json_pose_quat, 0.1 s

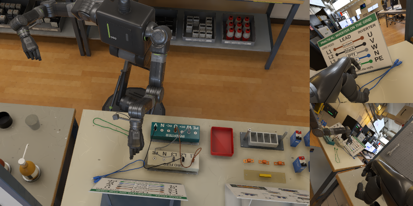R 358 -354 252, 24 35 -91, 52 74 42, 10, tips 18 29 106, 17 65 108, 6 43 74, -10 40 66, -22 39 60. L 597 317 140, 25 -11 -96, -82 -55 -15, 41, tips 15 -8 118, 15 -85 118, 6 -43 74, -10 -41 66, -22 -39 59. Base. Camera 1183 707 1716, -48 -21 -85, -42 91 1
{"right": {"position": [0.358, -0.354, 0.252], "rotation": [0.063, 0.294, 0.931, 0.208], "gripper": 0.010, "thumb": [0.018, 0.029, 0.106], "index": [0.017, 0.065, 0.108], "middle": [0.006, 0.043, 0.074], "ring": [-0.010, 0.040, 0.066], "little": [-0.022, 0.039, 0.060]}, "left": {"position": [0.597, 0.317, 0.140], "rotation": [0.012, -0.871, 0.472, -0.137], "gripper": 0.041, "thumb": [0.015, -0.008, 0.118], "index": [0.015, -0.085, 0.118], "middle": [0.006, -0.043, 0.074], "ring": [-0.010, -0.041, 0.066], "little": [-0.022, -0.039, 0.059]}, "base": [0.000, 0.000, 0.000]}

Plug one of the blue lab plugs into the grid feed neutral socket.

{"right": {"rotation": [0.064, 0.294, 0.931, 0.208], "thumb": [0.017, 0.029, 0.106], "index": [0.018, 0.065, 0.107]}, "left": {"position": [0.621, 0.298, 0.138], "rotation": [-0.044, -0.899, 0.409, -0.149], "index": [0.016, -0.085, 0.118], "little": [-0.022, -0.039, 0.060]}}
